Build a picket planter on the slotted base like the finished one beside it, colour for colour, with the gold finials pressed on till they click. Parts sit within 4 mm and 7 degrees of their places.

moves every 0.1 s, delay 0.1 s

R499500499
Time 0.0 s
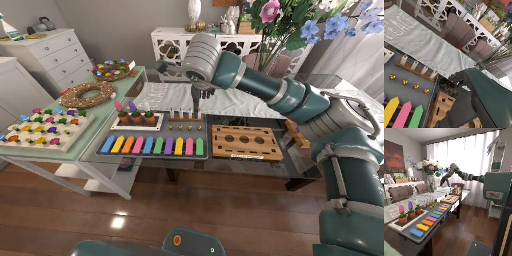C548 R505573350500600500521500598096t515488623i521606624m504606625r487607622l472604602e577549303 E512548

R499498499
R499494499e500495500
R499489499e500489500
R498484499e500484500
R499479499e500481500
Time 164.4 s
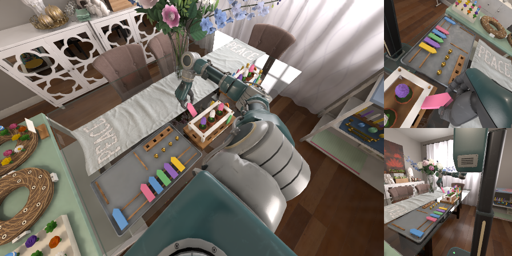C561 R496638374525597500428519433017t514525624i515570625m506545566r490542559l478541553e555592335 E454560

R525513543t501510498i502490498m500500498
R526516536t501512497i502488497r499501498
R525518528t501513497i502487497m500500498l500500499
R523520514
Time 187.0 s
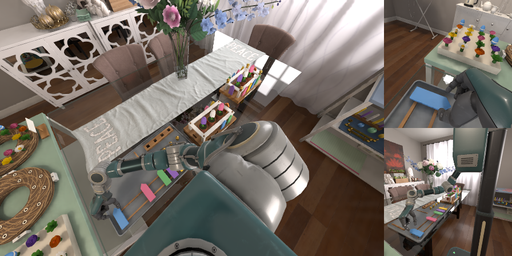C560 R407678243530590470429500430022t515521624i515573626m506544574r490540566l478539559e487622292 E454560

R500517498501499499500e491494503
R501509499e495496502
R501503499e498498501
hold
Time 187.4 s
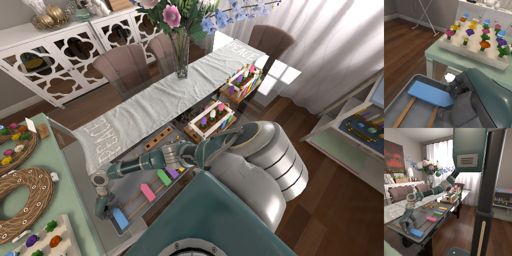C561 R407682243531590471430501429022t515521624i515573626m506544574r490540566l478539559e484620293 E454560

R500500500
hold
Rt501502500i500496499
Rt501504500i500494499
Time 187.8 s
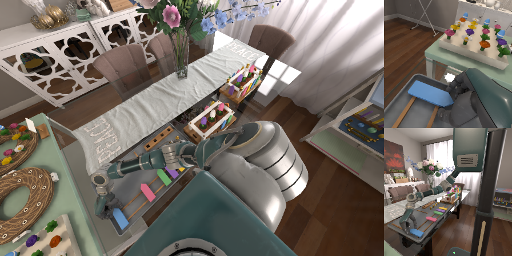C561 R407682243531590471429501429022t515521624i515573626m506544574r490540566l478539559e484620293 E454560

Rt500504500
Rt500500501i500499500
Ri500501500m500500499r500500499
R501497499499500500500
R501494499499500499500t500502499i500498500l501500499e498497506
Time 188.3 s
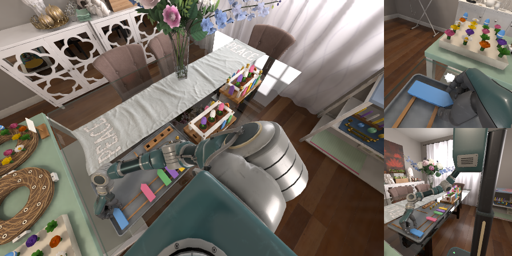C561 R407682243531590470429501429020t515522625i515571625m506544574r490540566l478539559e484620293 E454560

R501491498498500498500m500500499r500500499e496495508
R502488498497500497500e496494509
R503486496496500497500m500500499e497493510
R505485495497500496500e497492512
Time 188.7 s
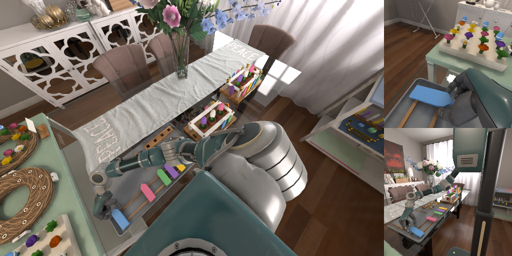C561 R407678242534588467429501429019t515523624i515570625m506544573r490540565l479539558e484618295 E454560

R505485494497500497500e496492513
R505486494497500497500e497492513
R504489495498500498500e498494509
R504492496499500498500
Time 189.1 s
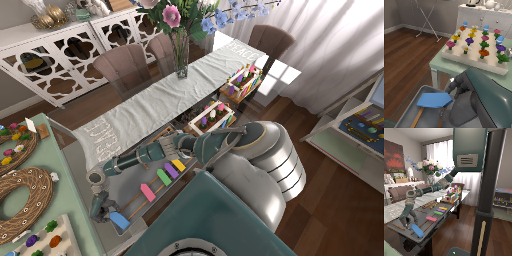C561 R409671240538585464429501429019t515523624i515570625m506544572r490540565l479539558e482615301 E454560

R503496497499500499500
hold
hold
hold
Rt500505499i500495499r500500499
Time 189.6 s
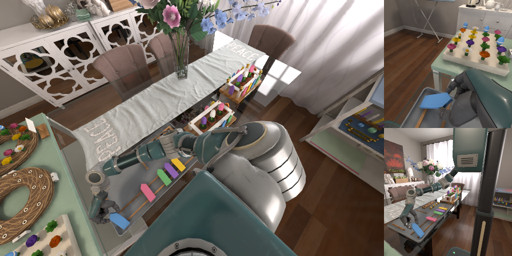C561 R410671239539585463430501429019t515523624i515570625m506544572r490540565l479539558e483615302 E454560

R500497499t501510498i501491498m500500497r500500497l500500498
R501487500t501513498i501487497
R503477504m500500497r500500497l500500498
R511472517m500500497r500500497l501501498
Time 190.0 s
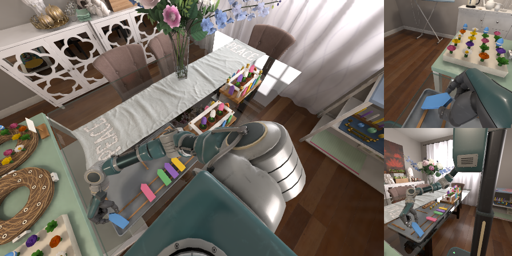C561 R411666240539585463429501429017t515525624i515569625m506544569r490540562l479539556e483614304 E454560

R519473531t501512497m500500497l501501498
R526477541m500500497r500500497l500501498
R529480543m500500497l500500498
R529482545m500500497r500501497l500500498
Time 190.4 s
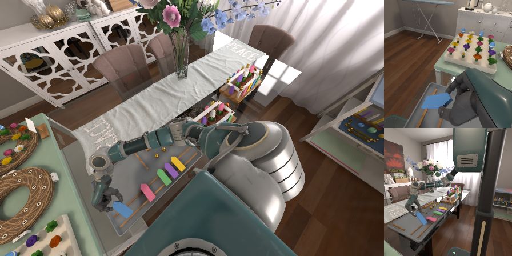C561 R420656255538585463429501429016t515525624i515569625m506544566r490540559l479541554e494612317 E454560

R529483545e532488530
R529485545m500501498l500501498e532486528
R529486545e532486525
R529487545r499501499e532486522
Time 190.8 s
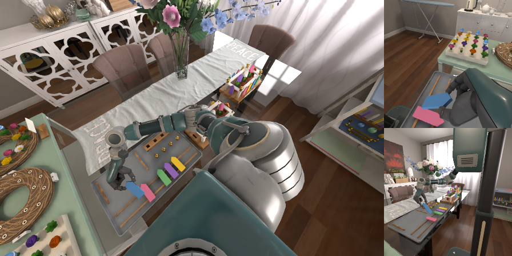C561 R432649274538585463429501429017t515525624i515569625m506544563r490541557l478541551e508606329 E454560

R529488546
R529488546
R530489545501500500500r500502499
R530489545503500500500
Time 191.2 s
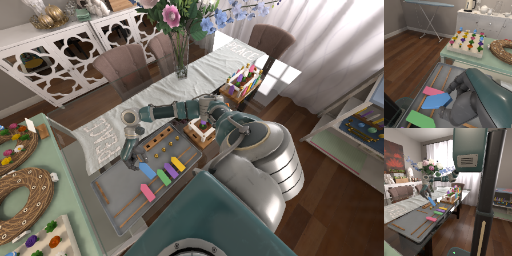C561 R444644294538585463429501429017t515525624i515569625m506545563r490542556l478541551e522600336 E454560

R530490545504499501500
R530490545505499502500
R530491545506499502500
R530491545506500501500e528478509
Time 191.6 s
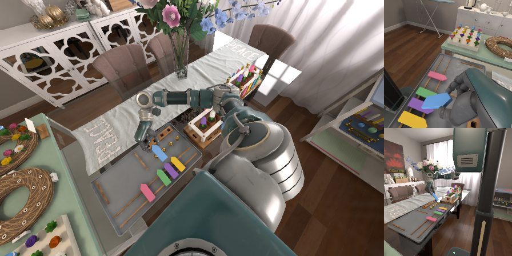C561 R457640314536588470430504429017t515525624i515569625m506545563r490543556l478541551e535593340 E454560

R530491546506500501500e526478507
R530493546506499502500e525480505
R530494545506499502500
R530494545506500502500
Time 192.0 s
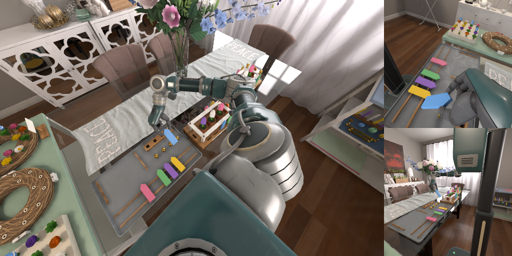C561 R469638333533592477430508429017t515525624i515569625m506545563r490543556l478541551e545584342 E454560

R531495546507500502500t500512498i502487497
R531497546507499502500
R531498546506499502500
R530500545506500502500
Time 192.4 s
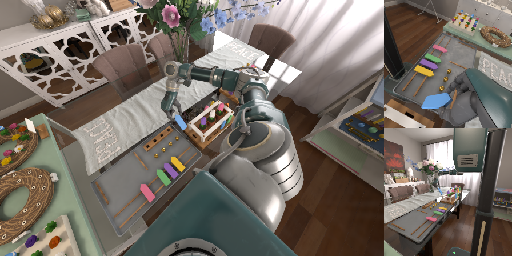C561 R482636354530594486430512430017t514524625i515568625m506545563r490543556l478541551e553579342 E454560

R530502545507500502500
R530506544507499502500
R529509543506499502500e500496501
R526515538506500501500e496498502
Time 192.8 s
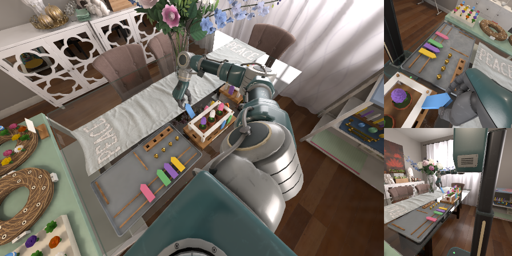C561 R494639373527596494430515431017t514524625i515568625m506545563r490543556l478541551e555576342 E454560

R521521530506500501500
R515525517505500501500
R510526505503499501500
R508523495
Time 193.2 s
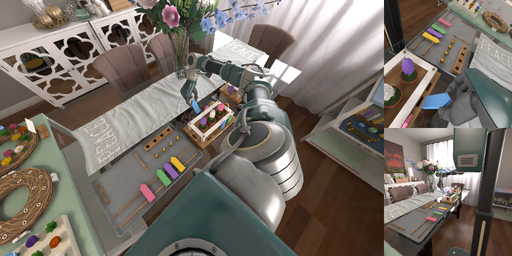C561 R501649382526597500429518432017t514524625i515568625m506545563r490543556l478541551e554578341 E454560

R507517490501500500500
R505509492
R502502496
hold
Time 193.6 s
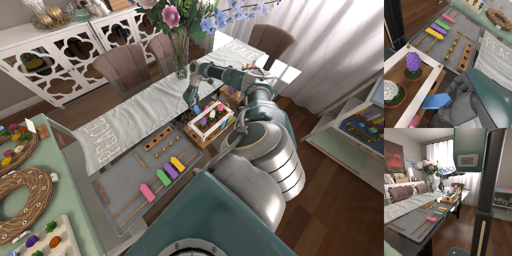C561 R503654380525597500429519432017t514524625i515568625m506545563r490543556l478541551e556580340 E454560

hold
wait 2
R500498498
hold
hold
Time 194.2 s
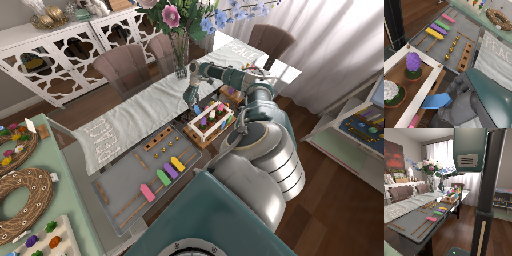C561 R503654380525597500429519432017t514524625i515568625m506545563r490543556l478541551e556579340 E454560

hold
R500506495500501498500
R500512493500501496500
R499514494500501497500
R498510498
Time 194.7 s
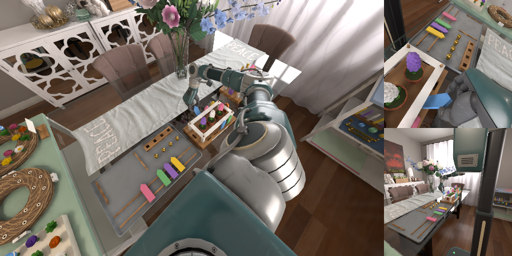C561 R503658379529596500429521433017t514524625i515568625m506545563r490543556l478541551e555581340 E454560

R497506501
R497503502501500501500
R500500498505499505500
R504497492510499509500
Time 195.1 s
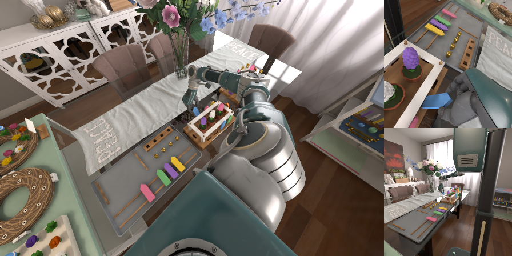C561 R502660379526596502429521433017t514524625i515568625m506545563r490543556l478541551e555582340 E454560

R509496486513499511500
R510496484514498513500
R509497483514498514500
R509499485513498513500
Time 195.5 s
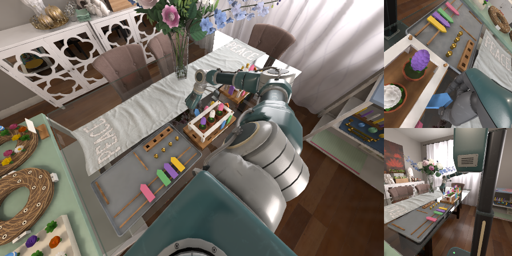C561 R505659375509597522427521435017t514524625i515568625m506545563r490543556l478541551e571572335 E454560

R510500490507499513500
R511502497500499514500
R512504504495500513500
R510505507493500511500
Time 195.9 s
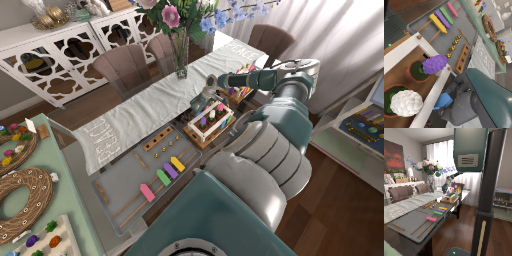C561 R509660374491596525424510435017t514524625i515568625m506545563r490543556l478541551e577566332 E454560

R506506505494500508500
R504506503496500504500
R502505500t503513497i502488497
R501504499
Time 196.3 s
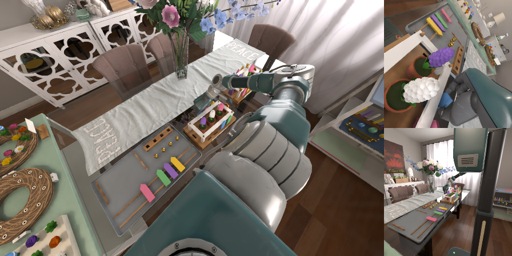C561 R510662375484597519424500435017t514524625i515568625m506545563r490543556l478541551e576570331 E454560

hold
hold
Rt501509498i501491498
R500501499499500499500t500503499i500497499
